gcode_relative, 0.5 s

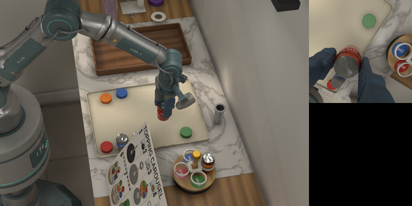R 614 143 181, -1 0 -100, 66 -75 -1, 45. Base. Camera 806 -996 1589, -13 63 -76, 97 23 3

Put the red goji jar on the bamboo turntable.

G91 G1 X60.9 Y-97.7 Z39.4 A0.1 B0.1 C-7.8 S39.2
